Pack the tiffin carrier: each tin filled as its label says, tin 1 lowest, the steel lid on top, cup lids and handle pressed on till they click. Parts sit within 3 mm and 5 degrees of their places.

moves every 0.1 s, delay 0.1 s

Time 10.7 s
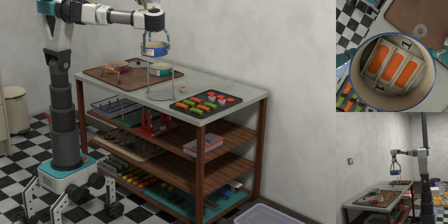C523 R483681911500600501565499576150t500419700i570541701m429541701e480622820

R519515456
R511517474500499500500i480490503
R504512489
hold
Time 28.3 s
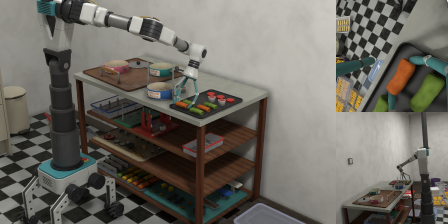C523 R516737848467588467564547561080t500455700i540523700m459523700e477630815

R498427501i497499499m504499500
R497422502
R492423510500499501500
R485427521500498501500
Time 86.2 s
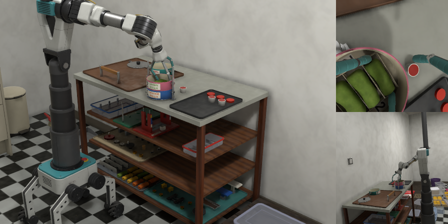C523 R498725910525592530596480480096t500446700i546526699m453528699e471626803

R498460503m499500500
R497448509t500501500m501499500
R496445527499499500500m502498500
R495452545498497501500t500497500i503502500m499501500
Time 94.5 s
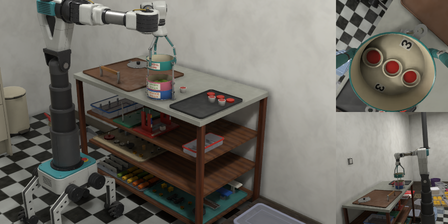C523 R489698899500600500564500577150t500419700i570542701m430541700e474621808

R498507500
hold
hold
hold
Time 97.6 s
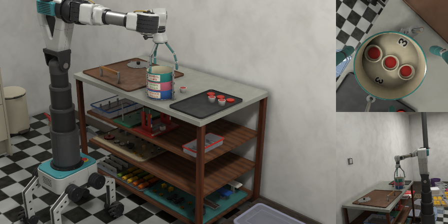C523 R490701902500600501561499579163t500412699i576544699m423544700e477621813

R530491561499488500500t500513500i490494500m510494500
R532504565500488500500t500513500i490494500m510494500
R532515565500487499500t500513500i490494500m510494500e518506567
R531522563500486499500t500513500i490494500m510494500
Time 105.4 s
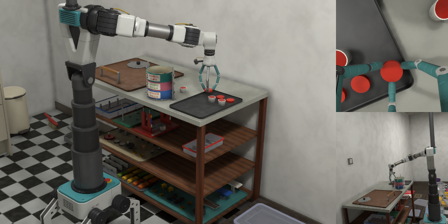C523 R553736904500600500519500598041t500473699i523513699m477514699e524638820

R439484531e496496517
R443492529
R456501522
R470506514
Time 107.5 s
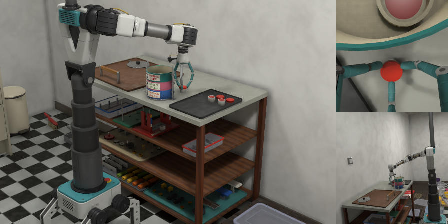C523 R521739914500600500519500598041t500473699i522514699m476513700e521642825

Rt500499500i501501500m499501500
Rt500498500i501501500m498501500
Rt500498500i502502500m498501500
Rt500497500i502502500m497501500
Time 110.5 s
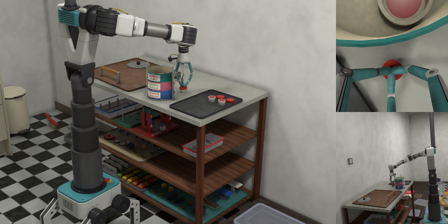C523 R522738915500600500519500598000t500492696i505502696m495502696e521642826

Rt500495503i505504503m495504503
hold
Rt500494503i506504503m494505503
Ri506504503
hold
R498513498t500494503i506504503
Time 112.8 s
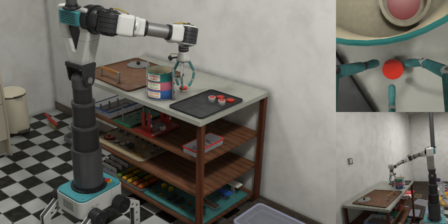C523 R522738914500600500519500598059t500464699i531517699m469518700e521642825

Rt500505500i491496500
R498500500t500505500i496498500m505497500
Rt500501500m502499499
Rt500506499i495497499m507496498
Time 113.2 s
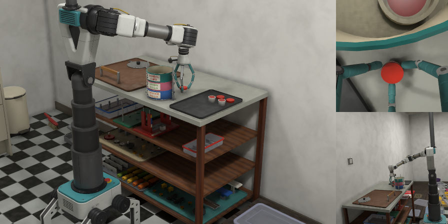C523 R522740914500600500519500598045t500472699i524514699m474515700e521643825

Rm507496498
Rt500506499i493496499m507496499
hold
Ri494497498
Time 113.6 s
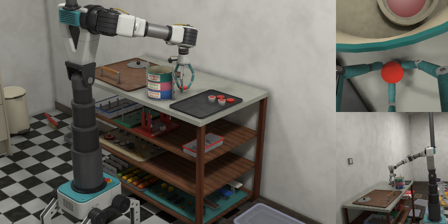C523 R521740914500600500519500598041t500474699i524513699m476514699e521643825

Rt500504499m507496498
hold
hold
R499489500
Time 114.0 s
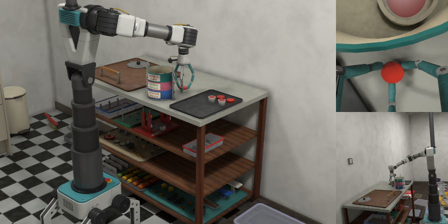C523 R521740914500600500519500598041t500474699i524513699m476514699e521643825

R499476500
R499456500e506479497
R498440499e508471494
R493429497e509465491
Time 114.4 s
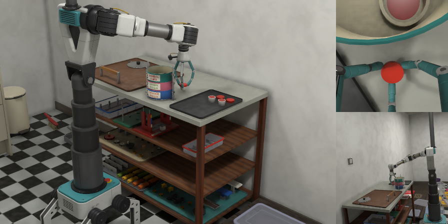C523 R521732914500600500519500598041t500474699i524513699m476514699e522637824

R487425494
R476427490
R466430485
R454438480
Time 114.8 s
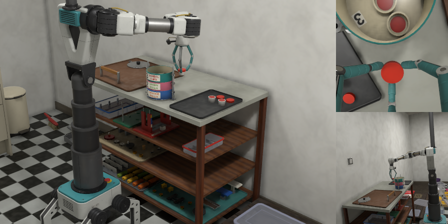C523 R517707912500600501519499598041t500474699i524513699m476514699e525626820

R447446476499500500500e504475487
R442457474
R443468475
R453484479
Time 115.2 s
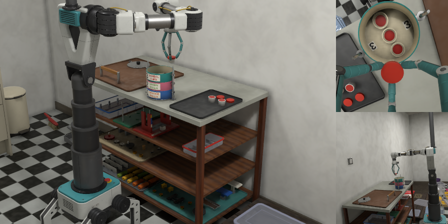C523 R500689904501600501519499598041t500474699i524513699m476514699e526618816

R466498485
R482503492
hold
hold
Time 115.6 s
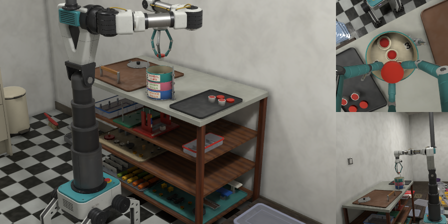C523 R489688899501600500519500598041t500474699i524513699m476514699e526618816

hold
hold
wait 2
R498500501
hold
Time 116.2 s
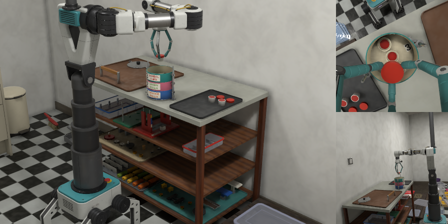C523 R489688899500600500519500598041t500474699i524513699m476514699e526618816

hold
hold
hold
R498508499
R498519499
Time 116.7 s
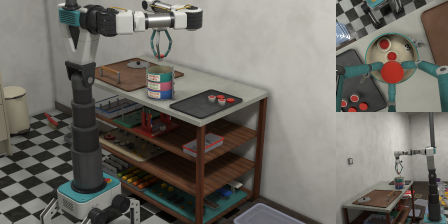C523 R489689899500600500519500598041t500474699i524513699m476514699e526619816

R498536499
R498547499e500523496
R498548498i493498499e500522495
R498540499
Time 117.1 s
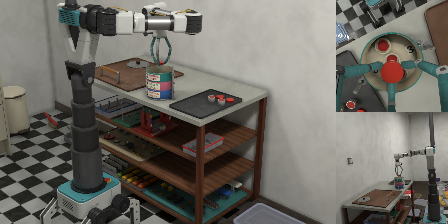C523 R489703899500600499519501598041t500474699i524513699m476514699e526626816

R498529499
R498522500t500503500i495498499m506497499
R499513500t500501500i499499500m502499500
R499506500t500499500i501500500m499500500
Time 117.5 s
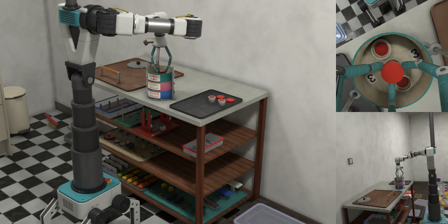C523 R488712899500600500519500598042t500474699i524514699m475514700e526630816

Rt500499500i501501500m499501500
Rt500498500i502501500m498501500
Rt500497500i502501500m498501500
Rt500494500i505503500m495503500
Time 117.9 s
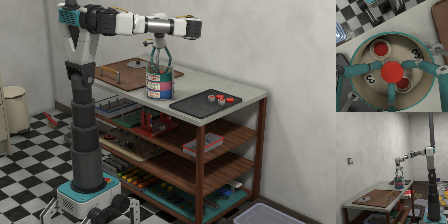C523 R489712899500600500519500598047t500471699i526515699m474515700e526630816

Rt500493500i505503500
hold
hold
hold
hold
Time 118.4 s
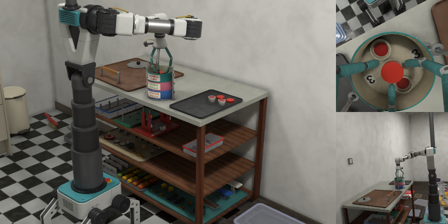C523 R489712899500600500519500598058t500465699i531518699m469518700e526630816

R499489500
R500477500
R509459499
R520449496
R539451494500497500500
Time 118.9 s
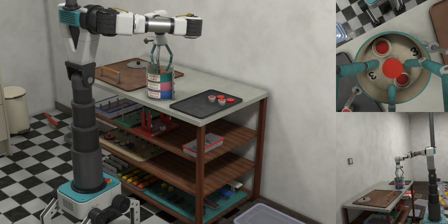C523 R490704899500600500519500598058t500465699i531518699m469518700e527625814

R556463491500495500500e505480472
R568481490500492500500e504488472
R574495490500490500500e503496473
R575509489500488500500e502502478
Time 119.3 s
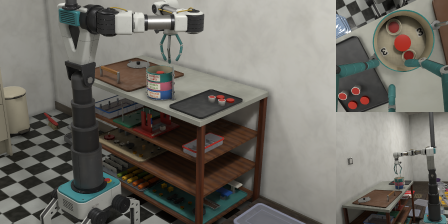C523 R510693896500600500512500599058t500465699i531518699m469518700e528620805

R575516489500487499500
R572523489500486499500
R571528490500485499500
R568533490500485499500
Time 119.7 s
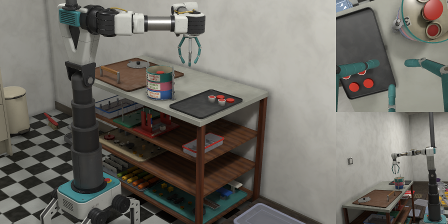C523 R536699893499600500497500600058t500465699i531518699m469518700e528623801

R566537491500485499500
R563542491500486499500
R559546491500486498500e497518517
R551551492500488498500e495520519
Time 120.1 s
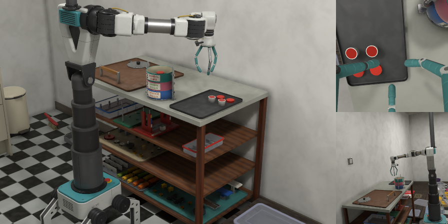C523 R559712890499600500480500598058t500465699i531518699m469518700e528629805

R541552493501490498500e495522522
R527545496501493499500
R514534497500495499500
R504518500
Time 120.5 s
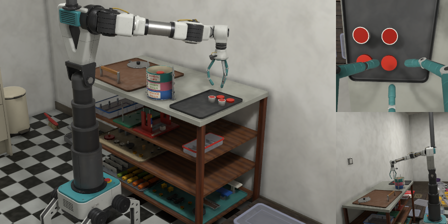C523 R573729888499600500469500595058t500465699i531518699m469518700e526635811

R500507499
hold
hold
hold
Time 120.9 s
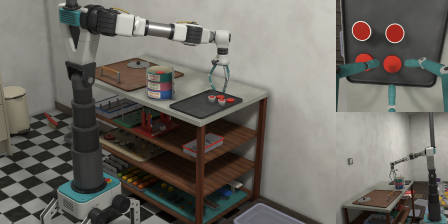C523 R574733888500600499467500594058t500465699i531518699m469518700e526636812

hold
hold
R498498500
R498497500
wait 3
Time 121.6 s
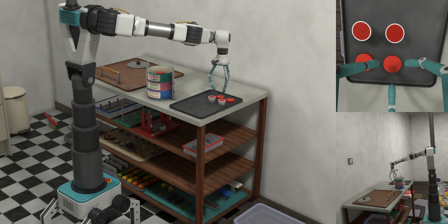C523 R574733888500600500467500595058t500465699i531518699m469518700e526636812

R498505500
R498513500
R497521500
R498524500
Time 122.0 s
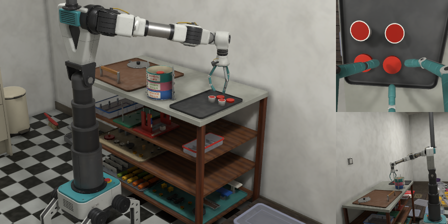C523 R573737888500600499467500595058t500465699i531518699m469518700e525638813

R498522500
R498518500
R498510500
hold
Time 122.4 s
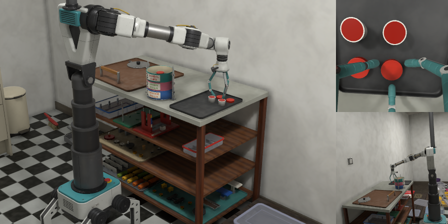C523 R573744888500600499467500595058t500465699i531518699m469518700e524642815

hold
Rt500502500i498499500m503499500
Rt500505500i496497500m505497500
hold
Rt500505500i496497500m505497500
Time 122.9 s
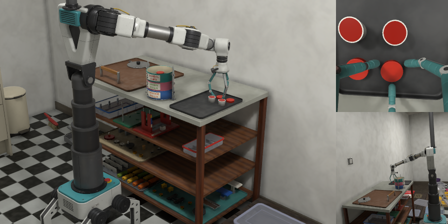C523 R573744888500600500467500595052t500468699i528516699m473516700e524642815

Rt500505500i496498500m504498500
Rt500503499i495498499m505497499
Rt500507498i490495497m510494497
Rt500508498i489494497m511493497
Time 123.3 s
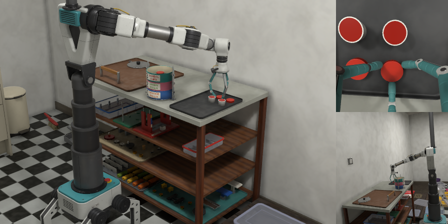C523 R573744888500600500467500595042t500472699i524514699m477513699e524642815

Rm510494497
Ri491494498
hold
hold
R496490498
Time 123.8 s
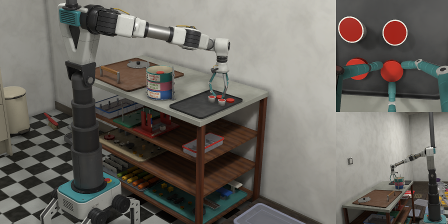C523 R573744888500600500467500595041t500473699i524513699m477513699e524642815

R493480495
R485469488e508483472
R478465481e509479463
R476472479
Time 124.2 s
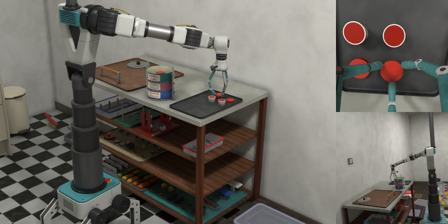C523 R571738886500600500467500595041t500473699i524513699m478513699e526637807

R480483483
R487493490
hold
hold
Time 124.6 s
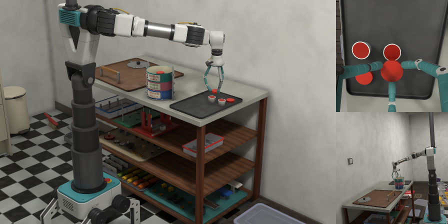C523 R565732880500600500467500595041t500473699i524513699m478513699e527635799

hold
hold
R494501494
R489503488501500500500
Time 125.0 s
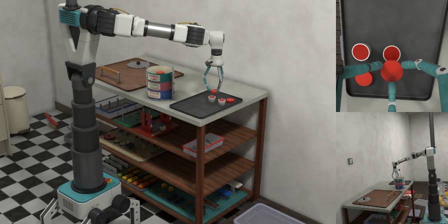C523 R565732880500600500467500595041t500473699i524513699m478513699e527635799

R485506484
R486507484
R490507490
R494507495
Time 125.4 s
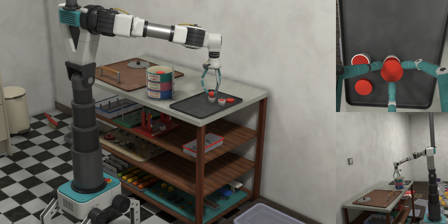C523 R561735875500600501467499595041t500473699i524513699m478513699e527635792

R497507499
R498506499
R499505500
R499504500t500506499i493495498m507495498
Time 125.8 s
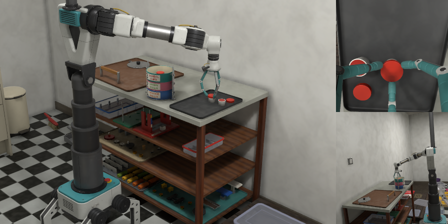C523 R560738874500600500467500595041t500473699i524513699m478513699e527636792

Rt500502500i498498500m502498500
Rt500499500i501500500m499500500
R498499500t500499500i501501500m499501500
Rt500498500i501501500m498501500
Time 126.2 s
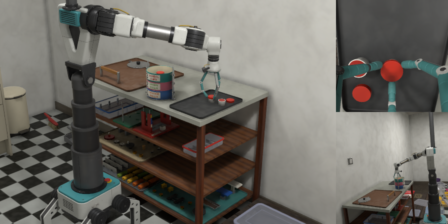C523 R560738874500600500467500595044t500471699i525514699m476514699e527637793

Rt500498500i502501500m498501500
Rt500498500i502501500m498501500
Rm497502500
Rt500499500i501501500
Rt500499500i501501500
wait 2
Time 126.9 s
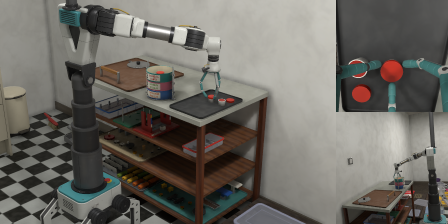C523 R560738874500600500467500595051t500468699i528516699m472516699e527637793

R499492500
R499487500t500502500i498499500m502499500
R499486500t500508500i493496500m507496500
Rt500511500i490494500m510494500
Rt500511500i490494500m510494500
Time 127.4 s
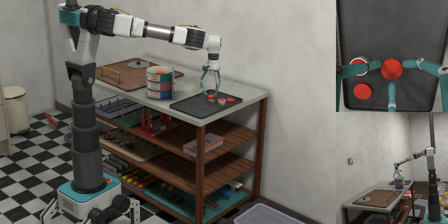C523 R560735875500600501467499595042t500473699i524513699m476514699e527636792

Rt500501500i499500500m501499500
Rt500507498i490495497m510494497
Rt500501500i498499500m502499500
Rt500503501i497498501m503498501
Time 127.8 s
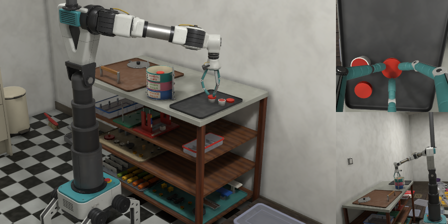C523 R560735875500600500467499595022t500482698i514508698m486508698e527636792

Rt500501502i500500502m499500502
Rt500507498i491495497m509495497
Rt500518493i477487490m523487490
Rt500500501i501501500m499501500
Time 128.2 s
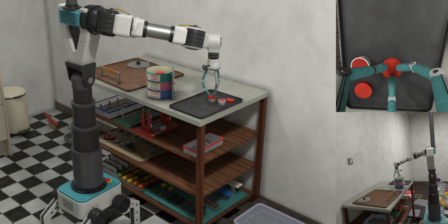C523 R560735875500600500467500595010t500487698i509505698m491505698e527636792

R498500500t500494503
R498505500
R498510499
R499514499
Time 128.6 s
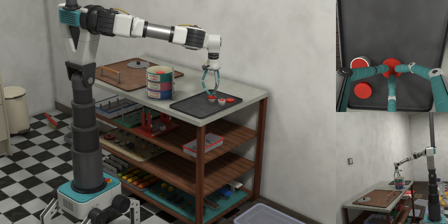C523 R560736875500600500467500595017t500485699i512508699m487507699e527636792

R498517499i501500501
R499518500m499500501
Rt500504499i496497499m505497499
Rt500512496i486492495m514492495
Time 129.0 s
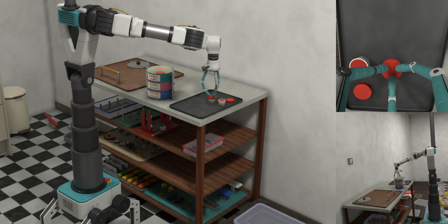C523 R560737875501600501468499595017t500485699i513507698m487507698e527637793

Rt500521492i475486489m525486489
Rt500524491i472484486m528483486
Rt500516495i480489491m520488491
R496512499t500511497i485492494m515491494
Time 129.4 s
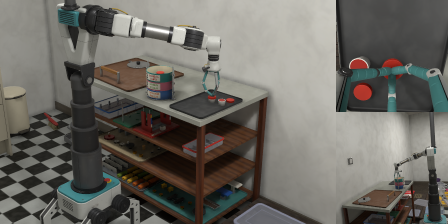C523 R561738875501600501468500595000t500494694i504501694m497502694e527637793

R496507499t500507499i489495496m510494496
R496502499t500497502i501502501m499501501
R496496499t500488504i510507504m489506504
R497492499t500488505i510507505m489506505e501494498
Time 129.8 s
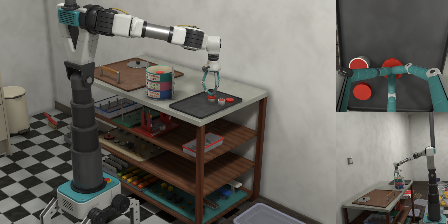C523 R561737875500600501467500595001t500492696i506503695m495503696e527637793

R498491500t500482505i514509504m485509504
R500493502t500479502i517510502m482510502
R502496506t500482500i516509500m484509500
R504497508t500486499i514508500m486508500
